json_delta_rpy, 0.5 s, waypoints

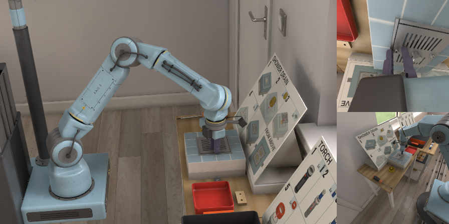R 578 -98 89, 0 0 -100, -39 92 0, 18. Base. Camera 404 -1583 1078, 1 87 -49, 100 -5 -5

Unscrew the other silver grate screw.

{"arm": {"position": {"x": -8.3, "y": 1.3, "z": -0.7}, "rotation": {"roll": 0.0, "pitch": 0.2, "yaw": -60.9}}, "base": {"forward": 0.0, "left": -0.2, "turn_left": 0.0}}
